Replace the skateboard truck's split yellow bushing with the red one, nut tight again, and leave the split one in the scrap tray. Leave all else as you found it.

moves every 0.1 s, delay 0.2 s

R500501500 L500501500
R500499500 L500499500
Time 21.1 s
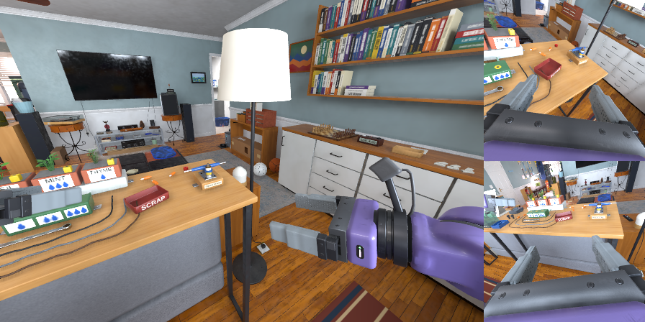C523 R519555317422524558560502580094e631580253 L409551326522536591598491480094e365586220 E494523

R500495500e500491501 L500494500e500491501
R500487500e500484501 L500487500e500484501
R500480500e500476501 L500479500e500476501
R500473500e499471501 L500473500e500470502
R500468500e499468502 L500469500e500467503
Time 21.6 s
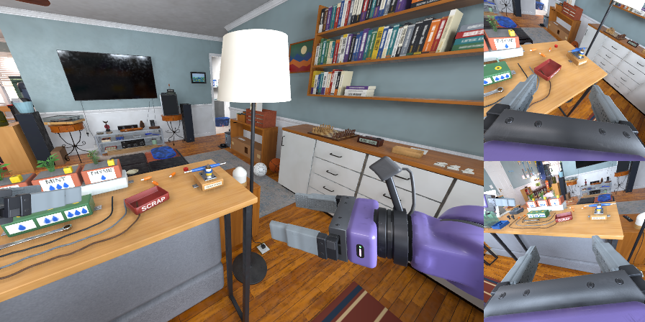C523 R519555317422524558560502580094e631580253 L409550326522536591598491480094e365586220 E494523

R500470500e499469502 L500470500e500468503
R500474500e499472501 L500474500e500472502
R500477500e500475501 L500477500e500475502
R500480500e500477501 L500481500e500477501
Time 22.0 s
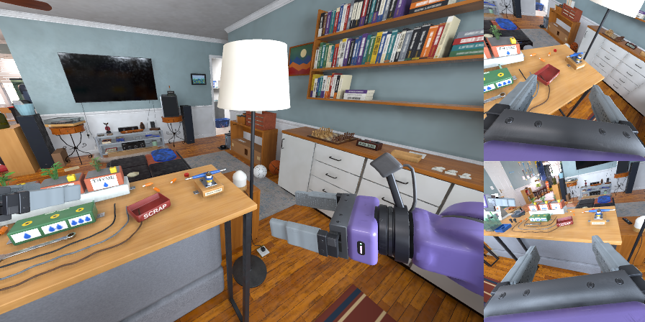C523 R519554317423524558560502580094e631579254 L409549326522536591598491480094e365584221 E494523

R500480500e500477501 L500480500e500477501
R500481500e500476501 L500480500e500477501
R500478499e500475501 L500478499e500475501
R500477499e500473501 L500477499e500474501
